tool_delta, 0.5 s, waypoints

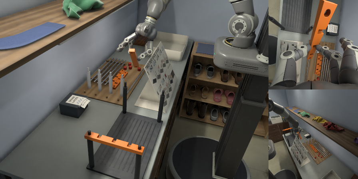R 37 502 1105, -34 88 -32, -93 -28 24, 14, tips 0 -20 174, 30 94 176, 0 17 178, -30 95 176. Base. Camera 820, 3 54 84, 100 -5 0

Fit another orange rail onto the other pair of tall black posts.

R547480503494495434487t500508497i500501500m500481491r500501500 B500500500
